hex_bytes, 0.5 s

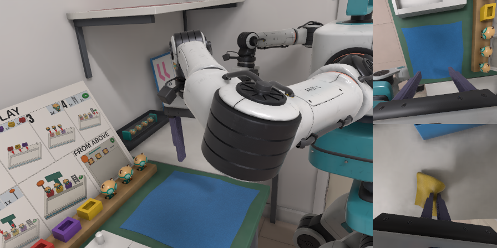R 188 410 1050, -10 99 -10, 69 14 71, 11. L 7 342 577, 4 100 7, -89 0 45, 90. Base. Camera 459, -3 40 92, 100 8 0

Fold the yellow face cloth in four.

7F768240E6BE7F1785F2C8008008008008008004C6800800800
